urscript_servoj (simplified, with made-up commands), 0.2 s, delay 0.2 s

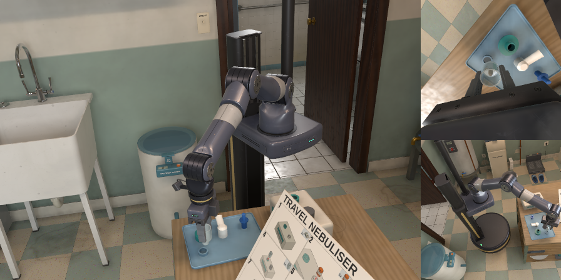R joints 57 72 34 0 74 -98, 411 -549 79, 0 0 -100, -66 75 0, 39. Torso joints 530. Base. Camera 1190 -926 834, -78 42 -47, 51 86 -7
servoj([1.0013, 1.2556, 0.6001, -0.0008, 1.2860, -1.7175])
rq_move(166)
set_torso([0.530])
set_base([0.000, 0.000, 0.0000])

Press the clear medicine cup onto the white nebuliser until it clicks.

servoj([0.9159, 1.0174, 0.9802, -0.0017, 1.1436, -1.7619])
rq_move(224)
set_base([0.000, 0.000, 0.0004])
